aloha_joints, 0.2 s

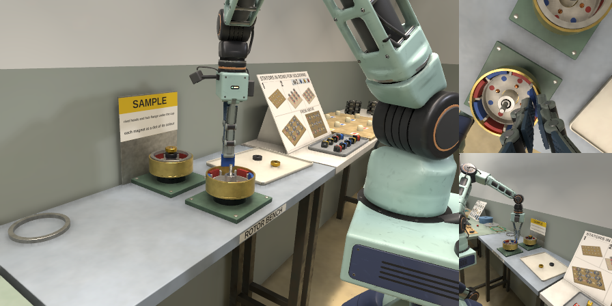R joints -51 39 -83 118 44 64 91, 417 -88 121, 0 0 -100, 59 -81 0, 6. Torso joints 280. Base. Camera 61 640 358, 42 -86 -29, -89 -45 4
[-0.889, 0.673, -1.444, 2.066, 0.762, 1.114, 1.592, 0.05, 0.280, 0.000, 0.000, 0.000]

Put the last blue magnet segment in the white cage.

[-0.867, 0.683, -1.414, 2.078, 0.783, 1.087, 1.578, 0.00, 0.280, 0.000, 0.000, 0.000]
